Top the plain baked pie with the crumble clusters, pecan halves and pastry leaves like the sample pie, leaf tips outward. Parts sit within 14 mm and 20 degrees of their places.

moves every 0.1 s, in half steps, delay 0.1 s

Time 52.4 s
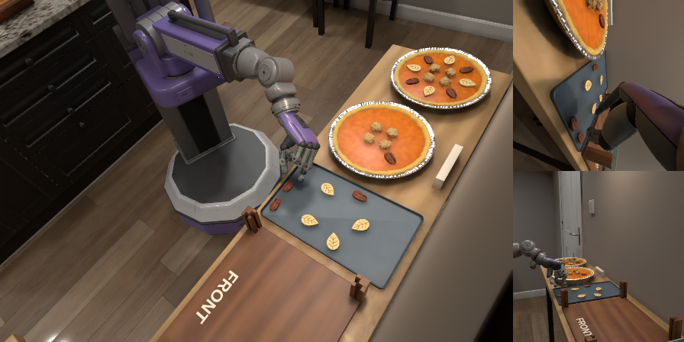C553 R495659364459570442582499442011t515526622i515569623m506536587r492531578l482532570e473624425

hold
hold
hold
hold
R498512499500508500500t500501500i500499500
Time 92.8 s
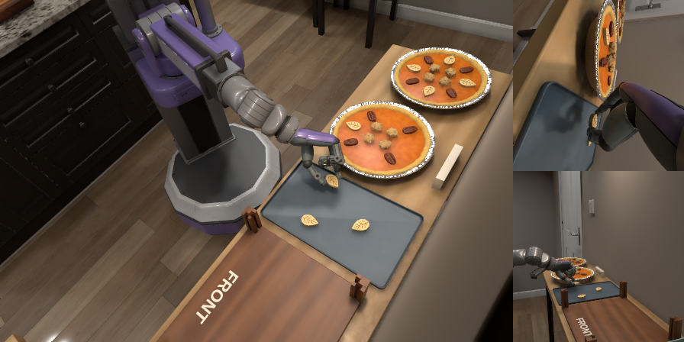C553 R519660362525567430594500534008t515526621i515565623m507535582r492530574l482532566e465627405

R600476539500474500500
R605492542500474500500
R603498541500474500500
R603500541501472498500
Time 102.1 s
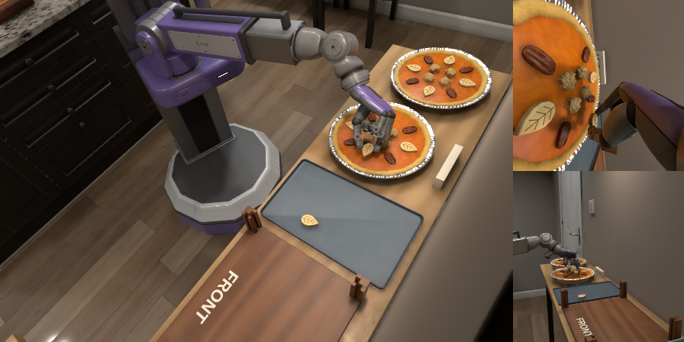C553 R540656377472573438591500459006t514529622i515566623m507534581r492530573l483531566e507620430

R498498499
hold
hold
R497512501
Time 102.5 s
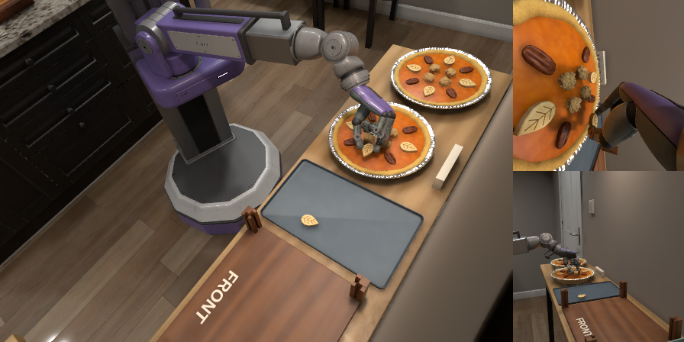C553 R541656376472573438591500459006t514529622i515566623m507534581r492530573l483531566e507619429

R497526501
R497524501
R498516499
R498508499
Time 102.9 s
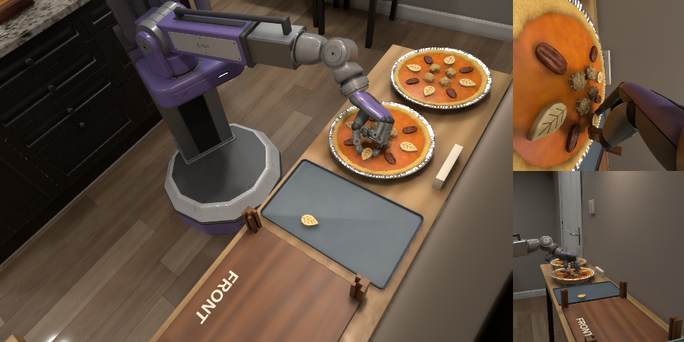C553 R540661376472573438591500459006t514529622i515566623m507534581r492530573l483531566e507623430

R497502501
hold
hold
Rt501503499i500498500r500500499
R498496499501500498500t500501500i500499500r500500499
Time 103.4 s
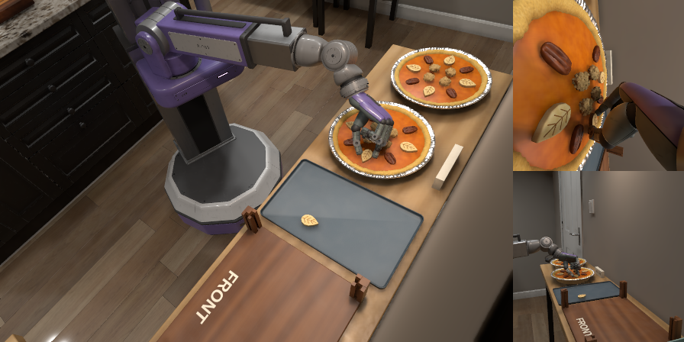C553 R540662376472573438591500459006t514529622i515566623m507534581r492530573l483531566e507624430

Rt500499500i500501500r499500500
R497496501503500499500r499500500
R497498501503500499500t500499500i500501500r500500499
R498496499t500499500i500501500r501500500
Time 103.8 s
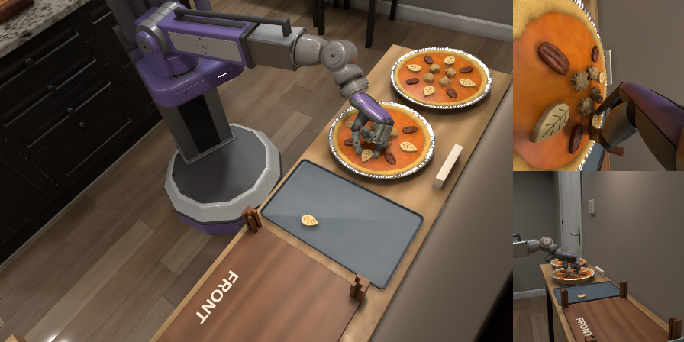C553 R540661376472574439591500459008t514528622i515567623m507534581r492530574l483531566e506624429

R498486499501500498500t500497500i500503500
R495476497501504498500t501494500i500507500m500501502r500500501l500500501
R482474483500516500500t501494500m500501504r499501502l500501502
R466480467497528501500m500501504r499501503
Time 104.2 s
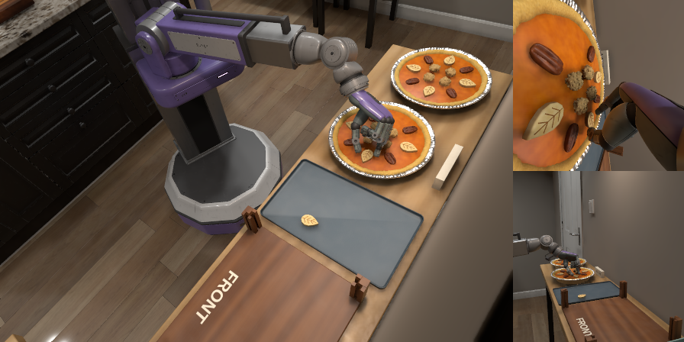C553 R540659376472575440591500458012t514525622i515570623m507535581r493530574l483531566e506621429

R453488453496542502500m500501503l500501502
R445494443496550502500m500501502l500501502
R442496437496554502500r500500501
R438498435498554503500l500500502
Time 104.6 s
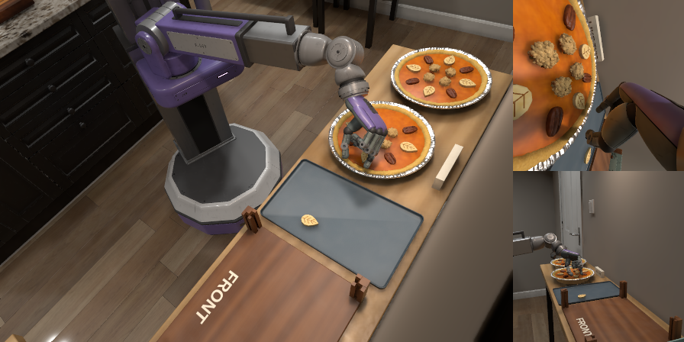C553 R531656367456574449575500434019t514521622i515574623m507536585r492531577l482532568e510620422

R438498435498556503500
R438498435497556505500
R438498435497556505500m500500501l500500501
R437500434497554505500
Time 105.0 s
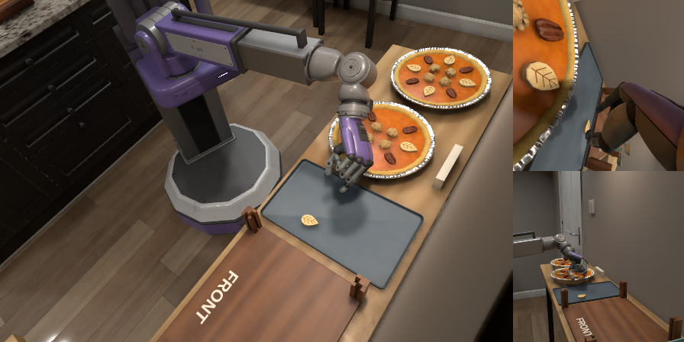C553 R518656353438572470543500410019t515521622i515574623m507536586r492531578l482532570e515620407

R443506439500550504500
R449514448500542504500
R462522462498530503500
R476524477499520502500
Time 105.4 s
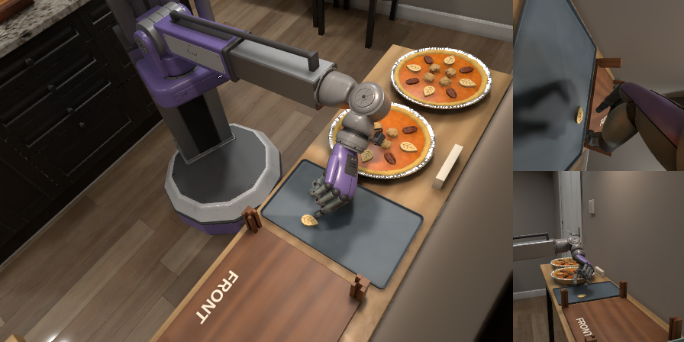C553 R506658341429570494508500400019t515521622i515574623m507536587r492531578l482532570e518622388

R489514491
hold
R497498501
hold
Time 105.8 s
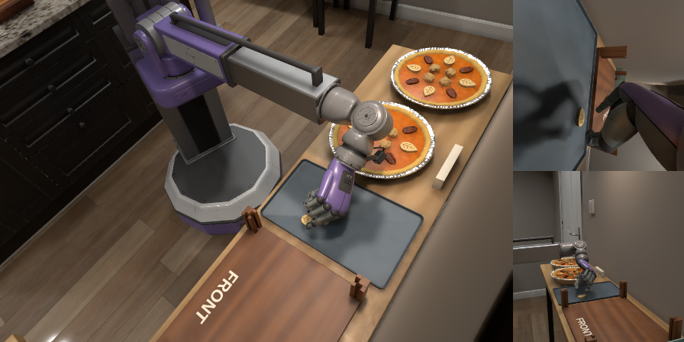C553 R503661338428570500499500400019t515521622i515574623m507536587r492531578l482532570e519625383

hold
R497502501
R496516502500504500500
R496530502
R497530501500504500500
R497522501
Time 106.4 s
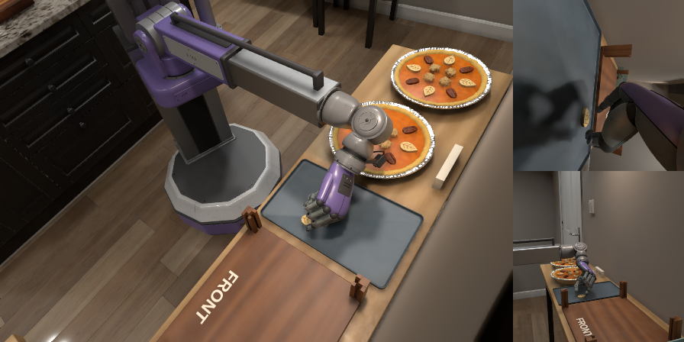C553 R503665338428569502498500400019t515521622i515574623m507536587r492531578l482532570e519629383

R497512501
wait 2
Rt502500500
Rt502502500i500493500
Rt501505500i500489499
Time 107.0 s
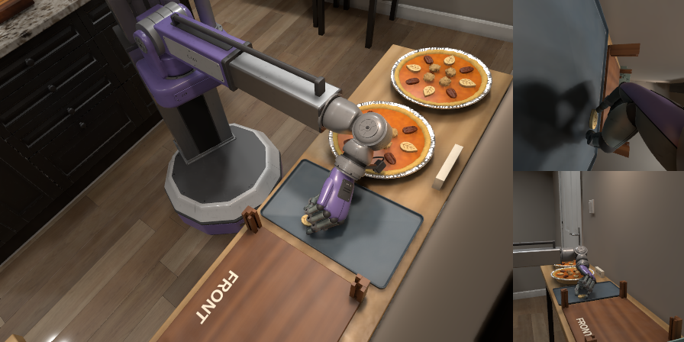C553 R503669338428569503497500400019t514521622i515574623m507536587r492531578l482532570e519631382

hold
Rt501506500i500494499
Rt501501500i500499500
Rt502503499i500497500m500499498r500500498l501500499
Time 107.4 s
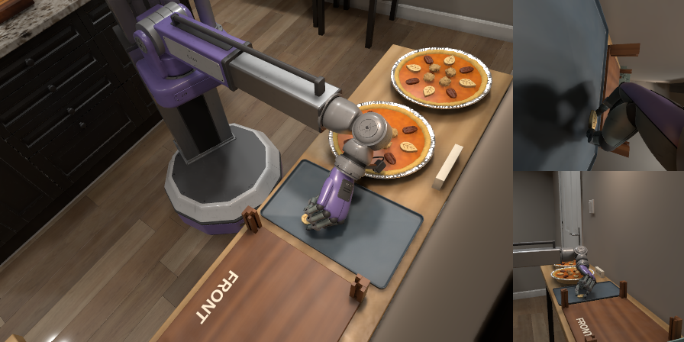C553 R503669338428569503497500400011t513524622i515564623m507536587r492531578l482532570e519631382

Rm500499497r500499497l501500498
Rt502503499m500499496r500499496l501500497
Rt502504499i501496499m500499497r500499496
Rm500499497l501500498
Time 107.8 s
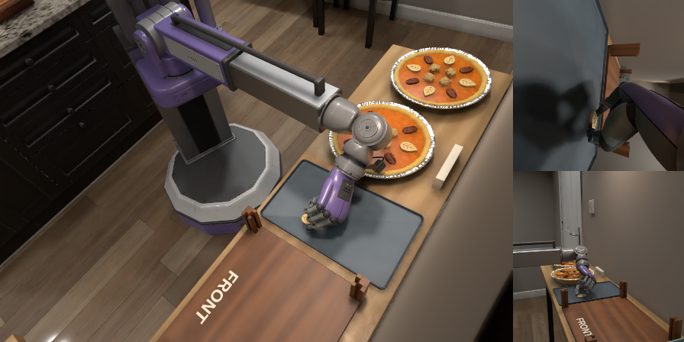C553 R503669338428569502497500400010t514524622i515564622m507535584r492530575l482532568e519631382

hold
R497496501i500497500
R499480502
R501462505500496500500
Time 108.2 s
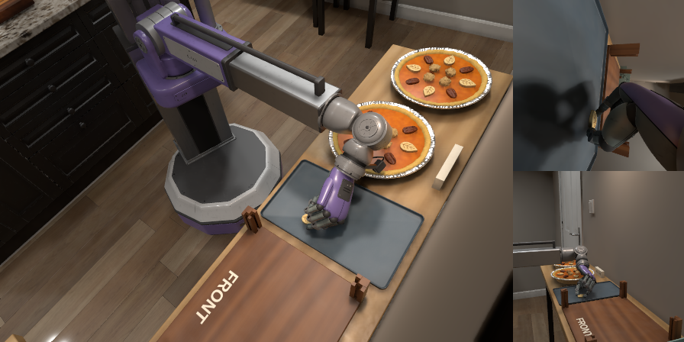C553 R503668338428569502497500400009t515525622i516564622m507534581r492530574l483532566e519631382

R518446524500486500500
R539436548500472500500
R558446568500460500500
R569468581500452500500t499503500r500500499
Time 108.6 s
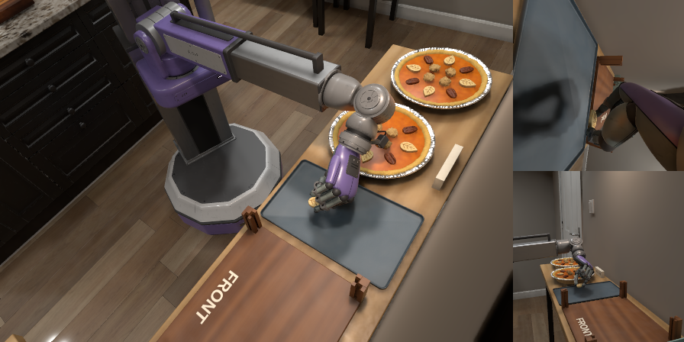C553 R509657345428569492511500401009t515525622i516563622m507534581r492530574l483532566e520622390

R573486586500450500500
R574494588501448498500
R574498588501448498500
R573500590501448498500
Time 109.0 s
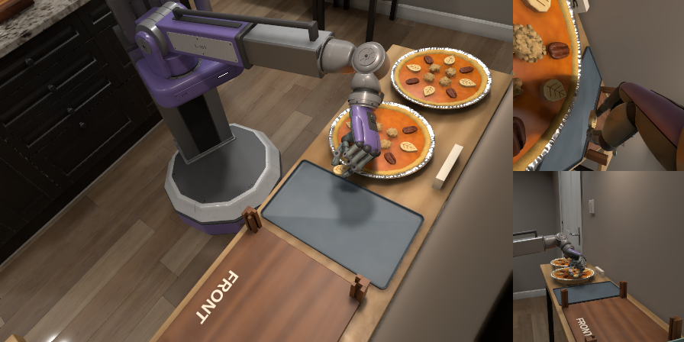C553 R526654363436569466547500412009t514525622i516563622m507534581r492530574l483532566e521619414

R574500588501446498500
R574498588501446498500
R572498587501448498500
R573500586501448498500
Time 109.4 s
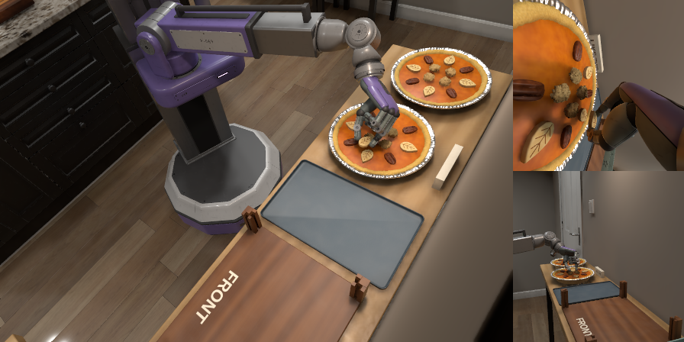C553 R542654382454569444577500437008t514525622i516563622m507534581r492530574l483532566e519619434

R570500584501448498500
R567500580501448498500
R554506563501458498500
R536514541501472498500
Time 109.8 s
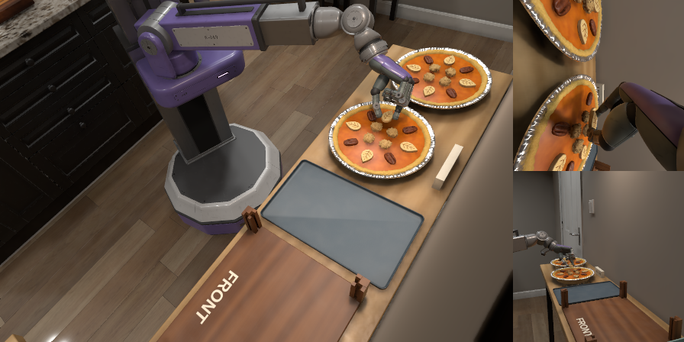C553 R557654399478569431595500469008t514525622i516563622m507534581r492530574l483532566e518619448

R518512522501486498500
hold
hold
R498498499
hold
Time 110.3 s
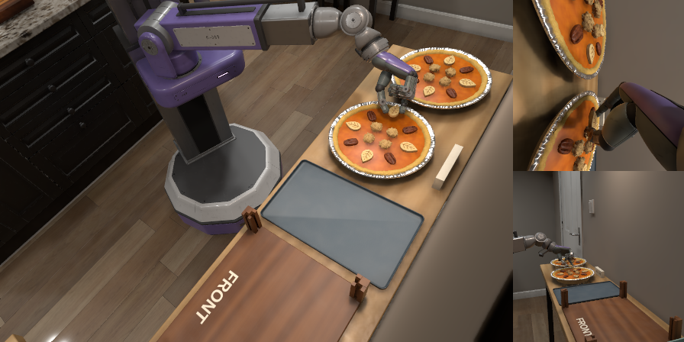C553 R561656403484569430598500478008t514525622i516563622m507534581r492530574l483532566e518621451

hold
R498512499
R498526499
R497526501
R497518501500498500500
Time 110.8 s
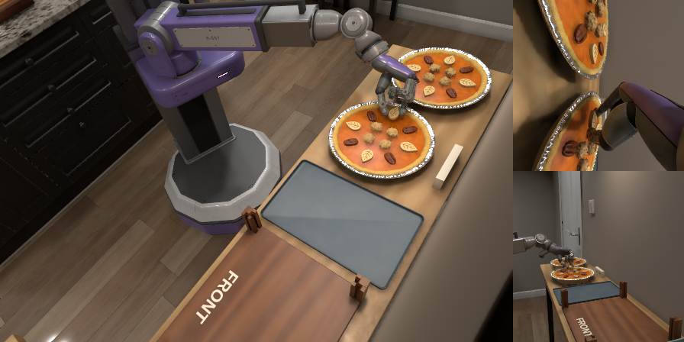C553 R561659403484569430598500478008t514525622i516563622m507534581r492530574l483532566e518624451

hold
hold
hold
R498498499502500501500t500502500i500499500
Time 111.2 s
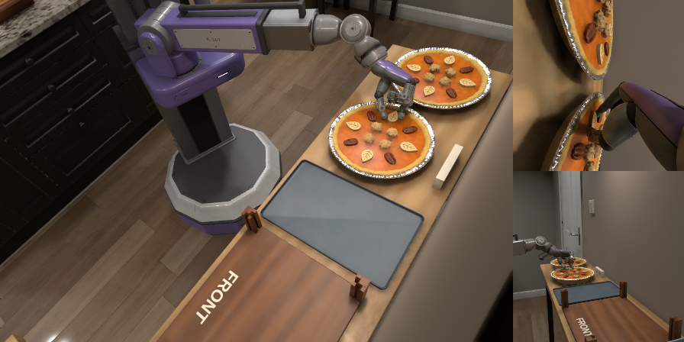C553 R561661403485569430598500479008t514525622i516563622m507534581r492530574l483532566e517626451

Rt500499500i500501500r500500501
R498498499503500499500r500501500
Rt500499500i500501500r500500499
R497496501503500499500t500499500i500501500r500500499
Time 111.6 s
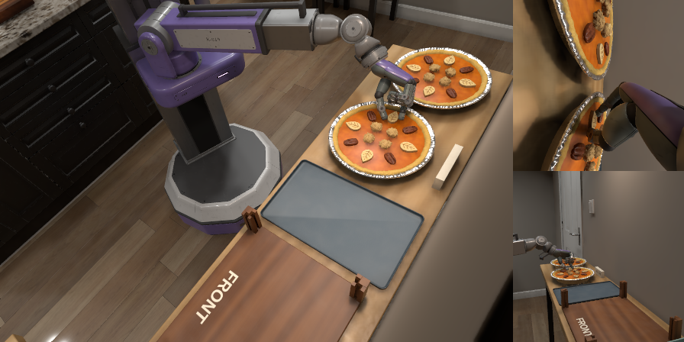C553 R561662403485570431598500479010t514524622i516564622m507534581r492531574l483532566e518625450

R497494501t500499500i500502500
R498486499t500495500i499505501
R498476499t501493500i500510501m500501503r500500502l500500502
R497458501t501492499i500511500m500501504r499500503l500500503
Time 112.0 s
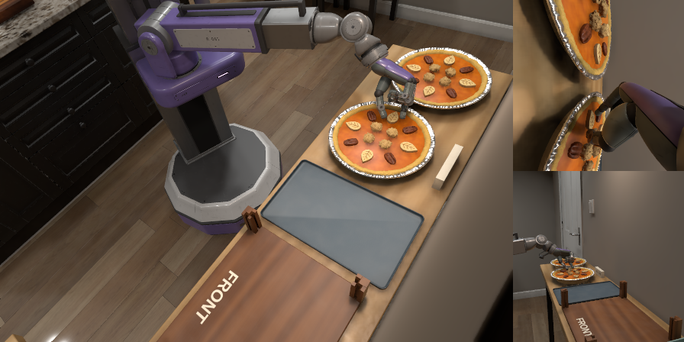C553 R561660403485571431598500479015t514521622i515567623m507534581r492531574l483532566e518624450

R494442503t501496500m500501503r499501503l500500504
R486422508m500501503
R477412512t500501500l500501502
R462414522
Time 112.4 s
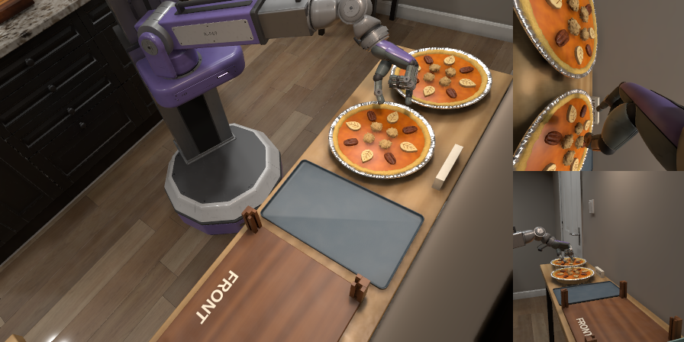C553 R560646404485571431598500479025t515516622i515577623m507536586r491531578l482532569e517614450

R447428532497502501500
R439456539t500501500
R439486539497500501500
R448498530497500501500
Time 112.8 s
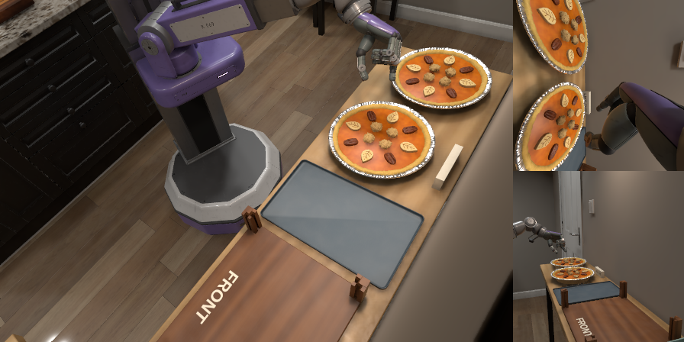C553 R548634411485570431598500479024t515517622i515577623m507536587r491532578l482532570e507603456

R463500520
R480500511
hold
hold
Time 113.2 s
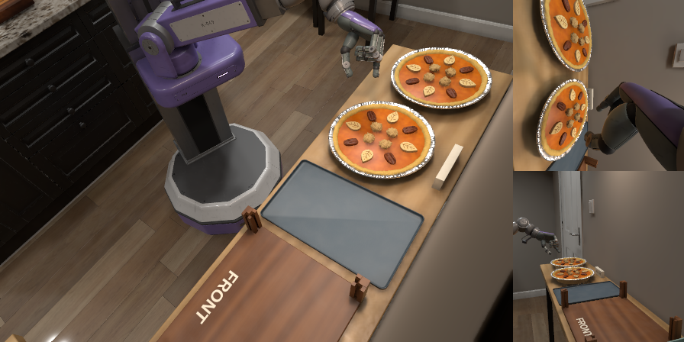C553 R542634415485570430598500479024t515517622i515577623m507536587r491532578l482532570e499604461

hold
hold
hold
hold
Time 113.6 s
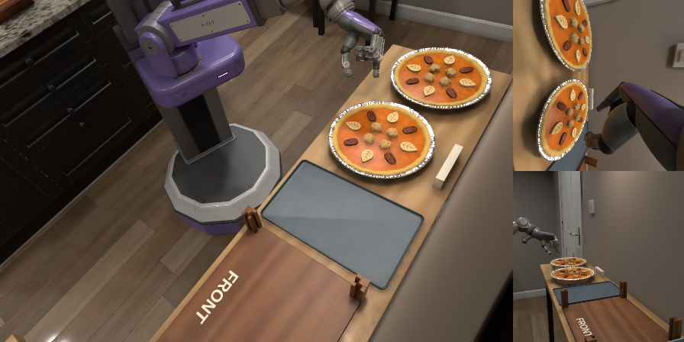C553 R542634415484570430598500478024t515518622i515577623m507536587r491532578l482532570e499604461

hold
hold
hold
hold
